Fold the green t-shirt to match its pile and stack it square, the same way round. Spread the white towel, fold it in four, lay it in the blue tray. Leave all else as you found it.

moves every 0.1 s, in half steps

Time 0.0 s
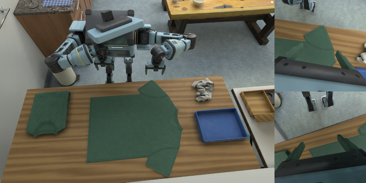C560 R439748442500600500600500498110e366702420 L532742429500600499600500499110e593704473

hold
R490498496 L500496494
R474496486497500500500 L500488486
R452494475 L498478476497498500500
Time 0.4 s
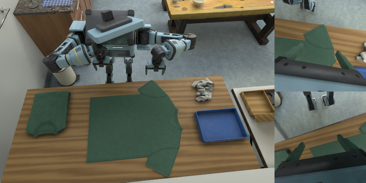C560 R435747440500600499600500498110e363702421 L532740427500600499600500499110e593703472

R432490464497500500500 L500468466494498500500
R420488458494500500500 L500462460496498499500
R419488460493500501500 L500460458496496499500
R417488459494500500500 L500460458494496500500
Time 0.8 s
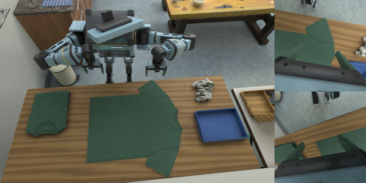C560 R420745432500600496600500498110e345705429 L532732419500600496600500501110e590699467

R417488459494500500500 L501462459494498500500
R420488458494500500500 L501462459496498499500
R419488457493500501500 L501462459496498499500
R419488457e443504559 L500462458494496500500e484476482
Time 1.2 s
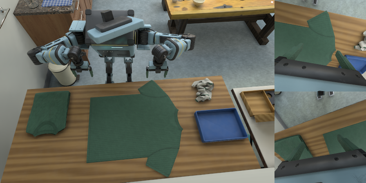C560 R402742423500600491600499498110e329708441 L532724410500600493600500503110e587695462

R417486459494500500500 L500462458e483472483
R417486459493500501500 L501462459496498499500
R419488457493500501500 L501462459496498499500
R420488456494500500500 L501462456494496500500
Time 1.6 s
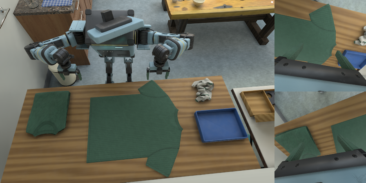C560 R381739412500599487600499498110e319709453 L532714400501599489600500505110e582689457

R420486458494500500500 L500462458494496500500
R419486460494500500500 L501462459494498500500
R417488459493500501500 L501460459494498500500
R419488457493500501500 L501462459496498499500
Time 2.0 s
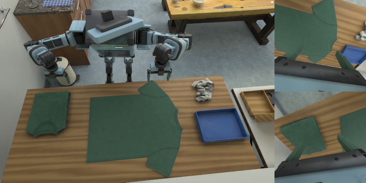C560 R363736403500598482600500499110e313711462 L532705390501599485600500507110e577685452

R422488457494500500500 L500462458496496499500
R435490464494500500500e490496518 L501470465496498499500
R453492476 L500480477
R477494489 L500488489497498500500
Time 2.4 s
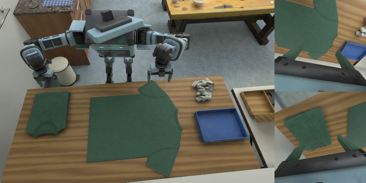C560 R350734396500598480600499499110e312711466 L532699384502599483600500509110e572681448

L501496496
hold
hold
L499502501500502500500
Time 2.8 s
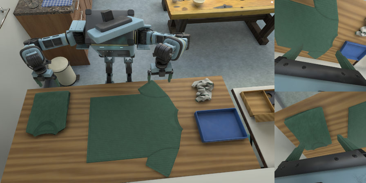C560 R350734396500598479600500499110e312711466 L532699384502598483600500509110e572681448

R508508500500494500500 L499512507501506499500
R517516500501486501493 L500524514501512499493
R530524498503476503500 L500542525501522499500
R538530498501470504495 L499554533503530500492e531524525
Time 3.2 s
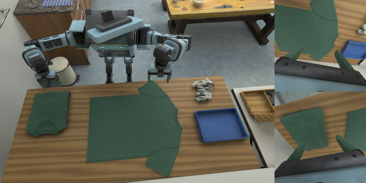C560 R353737396501598481600501509103e312712465 L532704387501599483600499500103e575685450

R542536500501466504500 L499560535504532499500e531528525
R542536500503466503495 L498558537503532497495e529530522
R541536498503466503500 L498560537503532497500
R541536498504466504495 L500560537504532499495
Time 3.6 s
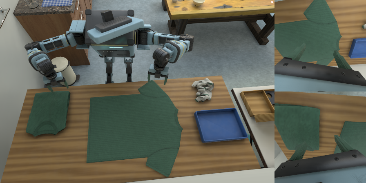C560 R364746395503599483593504538088e314714461 L532720396499599486596497472089e582691455

R541534498504466504500 L500560537504532499500
R542536500503468503495 L499560535504530499495
R540536500503468503500e512504479 L498558537504530499500
R540536500503466503495 L498558537503532497495
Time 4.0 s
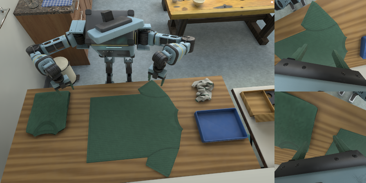C560 R373754395504599487580504560078e317716456 L531733404498599489586496450079e587698460

R541534498503466503500 L498560537503532497500
R541534498503468503495 L499560535504532499495
R541536498503466503500 L499560535504532499500
R540536500503466506495 L500558537504530499495e513518524
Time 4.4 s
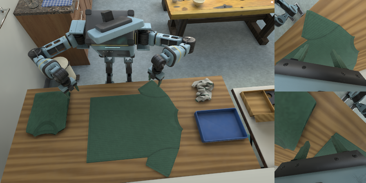C560 R381761395505599490564505577073e321719450 L531745411497600492573496432074e590705465

R540536500503468506500 L500558537503530497500e512518522
R542534500503466503495 L499560538503532497496e509518520
R540536500503466503500 L499560538504532499500
R540536500503468503495 L499558535504532499495
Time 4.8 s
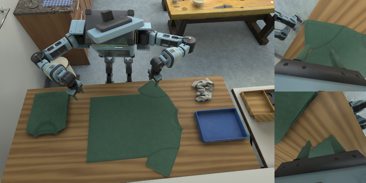C560 R390769395503600494541504591063e326722443 L531758419497600495555497416065e593709470

R541534498503468503500 L499560535503532497500
R541534498503466503495 L499560535503530497495
R540536500503466503500 L500558537504530499500
R540536500503466503495 L500558537504532499495
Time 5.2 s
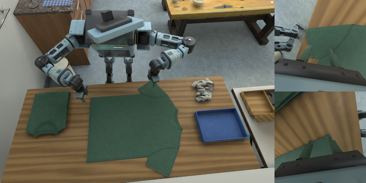C560 R399777395502600497516503599053e333726437 L531771427499600498533498406055e594713473

R540534500503468503500 L499558535501532499500
R538532498501468504500 L499556535501530499500
R530524498501476504500 L499542527501522499500
R517516500501486501500e518500487 L500526517501514499500
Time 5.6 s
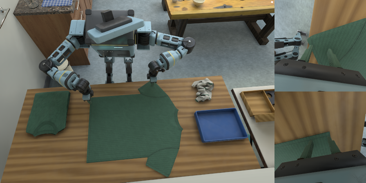C560 R408784395499600500492500600048e340729432 L531784434500600500510500401050e595717476

R506508500500494500500 L500512508
R501502499500498500497
R500500500500500500497
hold
hold
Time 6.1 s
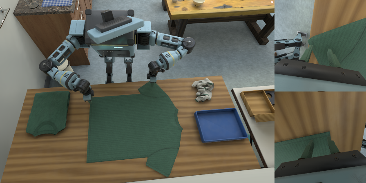C560 R408785395500600500491500600045e341729432 L531785435500600500509500400050e595717476

hold
R500504500 L500502500
R501508501 L501508499
R501512501 L501512499
R500514500 L500516500
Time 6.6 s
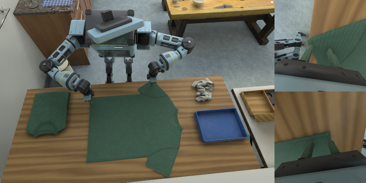C560 R408786395500600499491500600045e341729432 L531786435500600500509500400050e595717476

R499516501501500499500 L500518500
R499516501 L500516500
R499516501 L500516500
R501516501 L500516500501500501500
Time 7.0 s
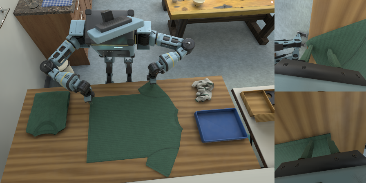C560 R408790395500600500491500600045e341731432 L531790435500600500509500400050e595718475

R501512501 L501512501
R500506500 L501508501500500500497
R500504500 L501510501
hold
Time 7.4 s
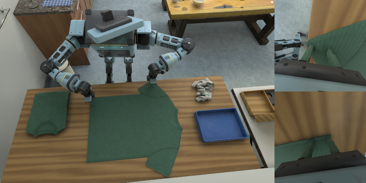C560 R408792395500600500491500600045e341732432 L531791435500600499509500400047e595719475

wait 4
L501508501
R500504500
hold
R500504500 L501506501
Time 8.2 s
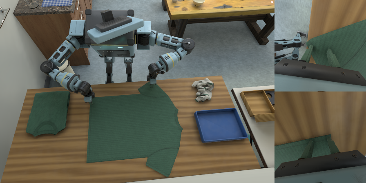C560 R408792395500600500491500600045e341732432 L531791435500600500509500400047e595719475

R501504499
hold
R500504500
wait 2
R500504497 L501506499
R500504494500500500495 L503506494501500499494
R501504493 L501506493
R503504491501500499493 L503506491500500500490
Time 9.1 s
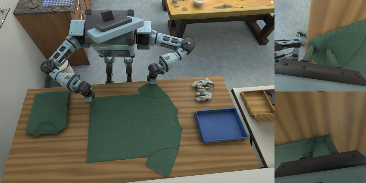C560 R408792395500600500491500600040e341732432 L531791434500600500509500400041e594719474

R501504493 L501506493
R501504493501500501495 L501506493503500500493
R500504492 L501506490
R500504492500500500494 L503506491500500500494e497492492
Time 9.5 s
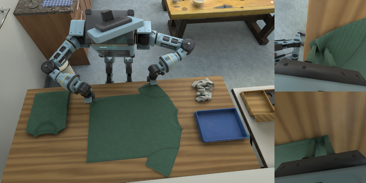C560 R408792393500600500491500600028e342732431 L531791432500600501509501400029e594719473

R501504493 L501506493e497496494
R501504493500500500494 L501506493500500500494e497502494
R500504492 L503506491e497500494
R501504493500500500494 L503506491500500500494
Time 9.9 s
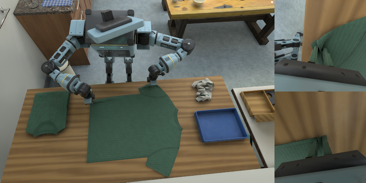C560 R408792392500600500491500600017e342732431 L531791431500600500509500400017e594718472

R501504490 L501506490
R501504490 L501506493
L500508494
hold
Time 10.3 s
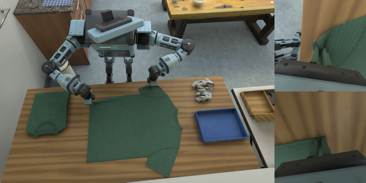C560 R408792390500600500491500600011e343732431 L531791430500600500509500400012e594717471

R500504497500500500494 L501506499500500500494
R501504499500500500494 L501506499500500500494
R500504500
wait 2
R500504500501500499490
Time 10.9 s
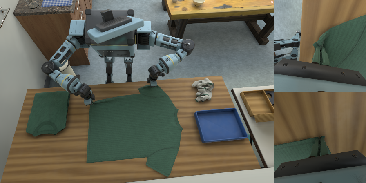C560 R408792390500600500491500600005e343732431 L531791429500600500509500400004e594717472

hold
hold
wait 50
R500500500 L501496499
R500494500 L501482499
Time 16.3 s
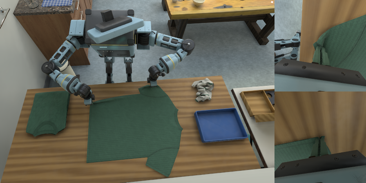C560 R408792390501600500491500600004e343732431 L531791429500600500509500400004e594717472

R499486499 L500464494
R499480499 L500450492
R500478497501500501500 L501444490
R500480494 L503446486
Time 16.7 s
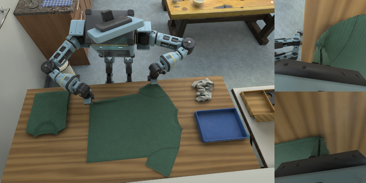C560 R408789390501600500491500600004e343731430 L532782428500600500509500400004e594715473

R501480493 L501448479
R503480491 L501450473
R501482490503500500500 L502452469
R500484489 L502456466
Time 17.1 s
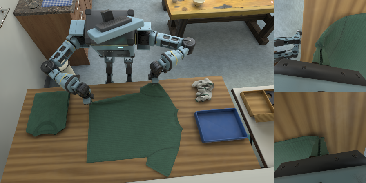C560 R409784388500600501490499600004e344729429 L532770423500600500509500400004e593712470

R501484487503500500500e503494497 L504460462e490478476
R501484487503500500500e508484491 L504462459
R501486484 L504464456
R501488484504500501500 L504468453
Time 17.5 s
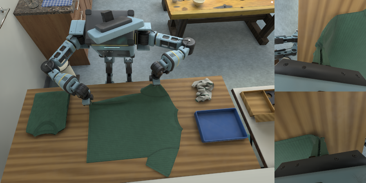C560 R409781385500600503491497599004e346726427 L533760413499600500509500400004e591708465

R501490484 L505472452
R503490483503500500500 L505476449
R501492482504500501500 L504480448
R501492482504500501500 L505484446
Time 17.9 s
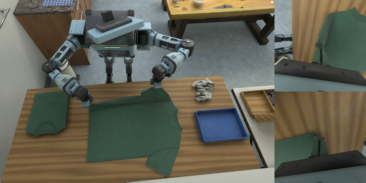C560 R409778381499600507490493599004e350725425 L534754402499600500509500400004e587706458

R503494483504500501500 L505488446e478486468
R501496482506500500500 L505490443499498499500e478482471
R501498482 L505492443
R501498482506500500500 L505496443
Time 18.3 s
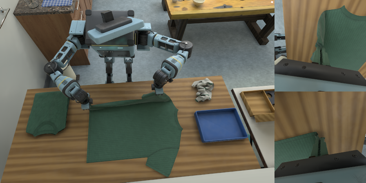C560 R410778377499599510490490599004e353725423 L535752391500600500510500400004e582703451

R503498480506500500500 L505502443
R503502480506500500500 L505506443
R503504480506500500500 L505508443
R501504482507500501500 L506512445
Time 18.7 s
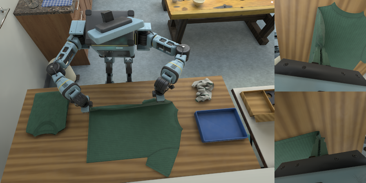C560 R410778372499599515490485598004e359725421 L536753377500600500510500400004e576703443

R501506482507500501500 L505516446
R503506483507500501500 L504520448
R503508483507500501500 L504524448e467504468
R503510483507500501500 L505528452e470506471
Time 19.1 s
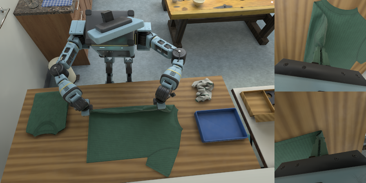C560 R410779369498598521491479597004e366724419 L537757365500600500509500400004e569705435

R501512484507500501500 L505532455e466514469
R501514484507500501500 L505538455e466516472
R501512484507500501500 L504538459
R501514487510500501500 L502540463
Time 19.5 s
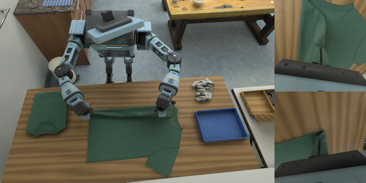C560 R411782365497596526491474596004e374725417 L538765355500600500509500400004e561708429

R501516490510500501500 L502544466
R501516490510500501500 L502546469
R501518490510500501500 L503552475
R503518494510500501500 L503554480
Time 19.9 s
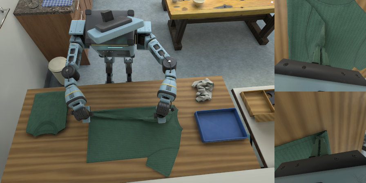C560 R411785363497594534491466594004e386726416 L539775349500600500510500400004e554714424

R501514496507500501500 L503554486
R500510500504500501500 L501550490
R500504503503500500500e545500502 L500530494
Re531500502 L499510499
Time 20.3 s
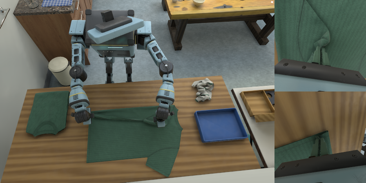C560 R411787362496593537491462592004e399727417 L539785346500600500510500400004e550720422

hold
hold
hold
hold
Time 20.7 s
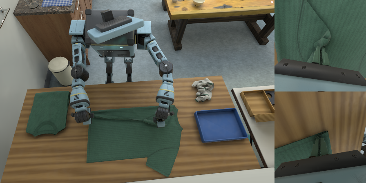C560 R411787363496592538491462592004e400727417 L539786346500600500510500400004e550720422

hold
hold
hold
R499502499497500500500e472508495 L501502501
R499504501494500500500e432520495 L501504501
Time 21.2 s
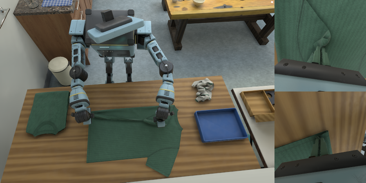C560 R411787362496593537491463592004e398727417 L539786346500600500510500400004e550720422

R497506503492502500500e419520500 L500506500
R497508509490502499500 L499508501500502500500
R497508509489500497500 L500510503
R499508507489500497500 L501510501
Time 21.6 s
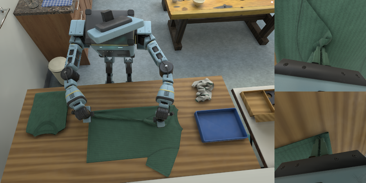C560 R411789364497596529491471595004e381732417 L539788347500600500509500400004e550721422

R501506504493500499500 L501508501
R500504503497500500500
hold
hold
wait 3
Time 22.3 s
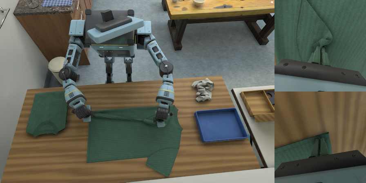C560 R411790364498596526491474596004e377733418 L539788347500600500509500400004e550722422

R500500497494500500516 L500502497500500500516
R500502494490500499522 L501502493500500500522
R500502489487500499500 L500500489496500499500
R501502484484502499500 L498500484491500497500
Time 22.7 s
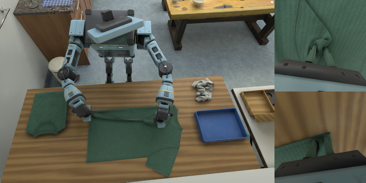C560 R411790363498598520491480598026e374734419 L539789345500600499509499400026e549722422

R503502477480502497500 L503500477484500499500
R503502472477500497500 L503500472480500500500
R504500465477500497500 L504500465476500499500
R504500459477500497500 L502500460475500497500
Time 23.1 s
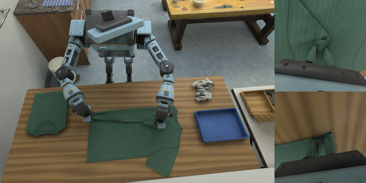C560 R411791358500600506491494599026e370734420 L540788340501599487509487401026e552722423

R504500459477500497500e494492500 L504500456473500496500
R502500460479500499500 L502500455472500497500
R502500460482500499500 L504500459473500499500
R504500465484500499500 L505500460477500497500
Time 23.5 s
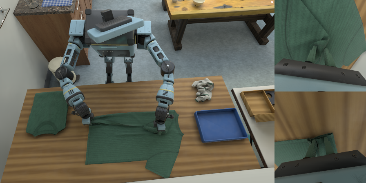C560 R412790348501599488491512599026e370733419 L540787330503594465508465407026e553723424

R504490467484500499500 L504494465480500497500
R503478472486500500500 L503484472484500499500
R503460480490500499500 L503466480490500499500
R503450489493500499500 L503454489493500499500e506474500
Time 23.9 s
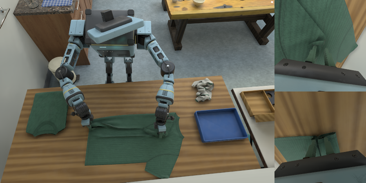C560 R413786342502598479491521597026e370731419 L541783324504589455508455411026e553722424

R499466496 L501468496
R499490499
hold
hold
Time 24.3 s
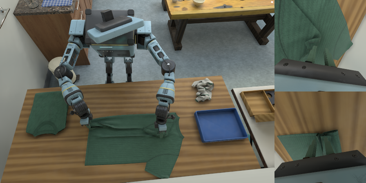C560 R413781341502597477491523597026e370729419 L541779323505588453508453412026e554719424

hold
hold
hold
R502500510501500501497 L499502510504500501500
R503500520503500500500 L497502523511500503497
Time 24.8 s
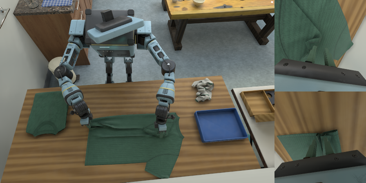C560 R413781342502597478491522597023e370729419 L541779324504589455508454411026e554719424

R505502527503500500497 L496500533520500503500
R505502532504500501493 L495504540525500503500
R505504530507500501500 L495506537527500501500
R503506523506500500500 L496510530527500501500
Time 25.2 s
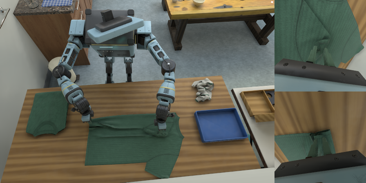C560 R414781349501598481491519598016e366730420 L540780332503595470508470405023e553719424

R503514514504500499500 L497518520523500503500
R501522507503500500500 L499526510516500501500
R501522501 L501524504508500500500
R501520499501500501497 L500518500
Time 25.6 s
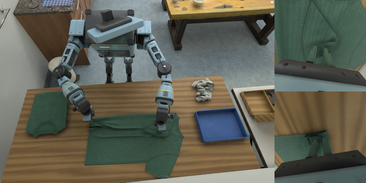C560 R414785351502599483491517598016e366733420 L540785335502598483509483402023e547721421

R501520499 L500516500
R500520500 L500518500
R500518500 L500516500
R500514500 L500512500
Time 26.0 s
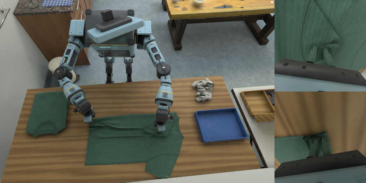C560 R414789351501599483491517598013e367735421 L540788335502599483509483402023e546723420

R500512500 L500508500500500500497
R500510500 L500508500
hold
hold
hold
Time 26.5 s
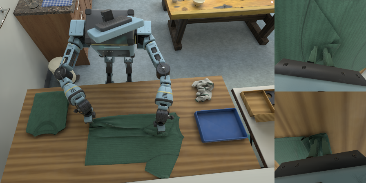C560 R415791351501599483491517598013e367735421 L540789335502599483508483402020e545724420

hold
hold
R499504504503500500500 L500506503503500500503
R499504507506500500509 L500506506507500501510
R497504509508500500500 L500506508508500500500
